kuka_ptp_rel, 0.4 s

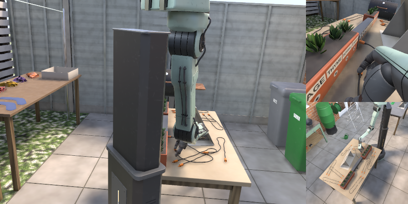R joints -33 11 65 43 -55 -35, 414 403 33, -36 23 -90, 54 84 0, 46, tips 19 12 147, 19 100 148, 8 52 90, -13 49 80. Torso joints 831. Base. Camera -527 -732 803, 52 80 -30, 84 -53 5

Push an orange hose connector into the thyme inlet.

PTP_REL {A1 -5.46, A2 -5.77, A3 11.87, A4 -18.46, A5 7.99, A6 29.82}
GRIP(45.7)
